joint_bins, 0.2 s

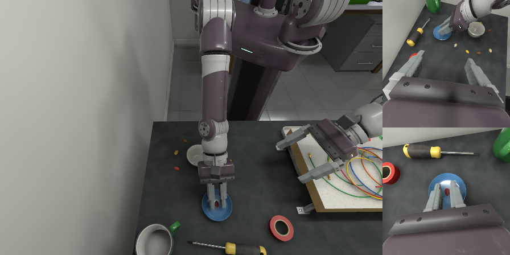R joints -44 90 -6 57 139 7 36, 529 292 832, 44 53 -72, 77 -64 0, 21. L joints 64 34 33 110 84 51 -4, 344 375 953, 67 -38 -64, -57 -81 -12, 94. Torso joints 780. Camera 680 338 1379, -43 -43 -80, -70 71 0

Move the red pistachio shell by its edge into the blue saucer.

129 98 145 148 158 134 97 58 128 128 128 128 128 128 128 255 128
